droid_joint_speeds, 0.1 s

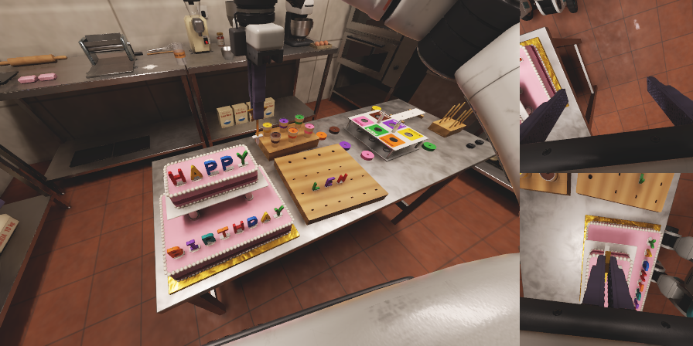R joints 110 20 -88 69 105 -105 -46, 525 -115 336, 0 0 -100, -99 -13 0, 6. L joints 119 73 -93 101 103 -113 30, 392 411 320, 0 1 -100, 0 100 1, 128. Torso joints 385. Base. Head -15 48. Camera 146 -20 552, 65 -17 -74, -26 -97 0

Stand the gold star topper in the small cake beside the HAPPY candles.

[0.02, -0.67, 0.05, -0.49, 0.03, 0.00, 0.20, 1.00, -0.01, 0.02, -0.01, 0.02, -0.01, 0.02, 0.00, 0.00, 0.009, 0.000, 0.000, 0.00, 0.00, 0.00]
